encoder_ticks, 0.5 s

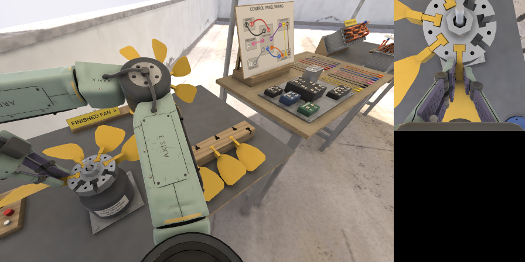R joints -7 114 -84 101 -64 111 4, 480 342 186, 9 -33 -94, -96 -27 0, 13. Torso joints 604. Base. Camera 238 -6 559, 72 -5 -69, -7 -100 0
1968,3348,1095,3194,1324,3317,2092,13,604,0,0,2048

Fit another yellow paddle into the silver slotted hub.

1968,3349,1095,3194,1325,3317,2092,23,604,0,0,2048
